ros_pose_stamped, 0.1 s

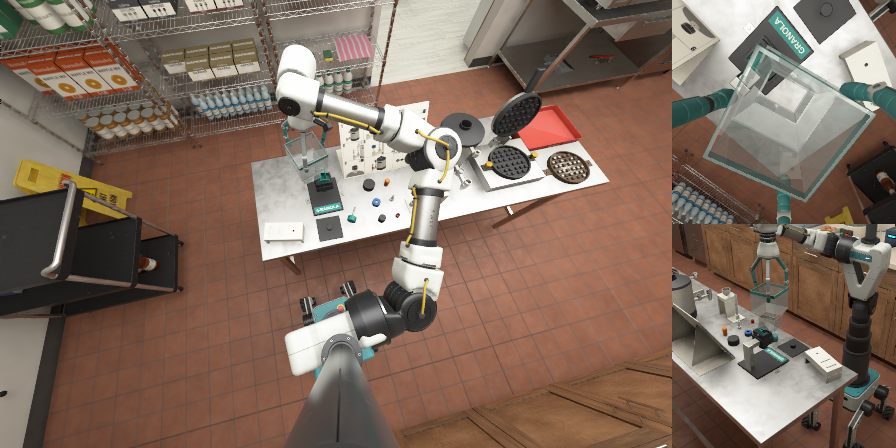R 606 -97 370, 6 3 -100, -20 98 2, 114, tips 0 -57 199, 58 33 200, -58 34 200. Camera 93 -24 1004, 34 -12 -93, -33 -94 0
pose: {position: {x: 0.6057, y: -0.0974, z: 0.3703}, orientation: {x: -0.101, y: 0.994, z: 0.013, w: 0.032}}
gripper: {position: 0.1143}
thumb: {thumb_x: 0.0000, thumb_y: -0.0567, thumb_z: 0.1991}
index: {index_x: 0.0581, index_y: 0.0327, index_z: 0.1999}
middle: {middle_x: -0.0583, middle_y: 0.0336, middle_z: 0.1998}

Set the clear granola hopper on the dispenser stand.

pose: {position: {x: 0.5978, y: -0.1373, z: 0.3703}, orientation: {x: 0.004, y: 0.999, z: 0.020, w: 0.035}}
gripper: {position: 0.0995}
thumb: {thumb_x: 0.0000, thumb_y: -0.0340, thumb_z: 0.1978}
index: {index_x: 0.0161, index_y: 0.0157, index_z: 0.1959}
middle: {middle_x: -0.0175, middle_y: 0.0152, middle_z: 0.1968}
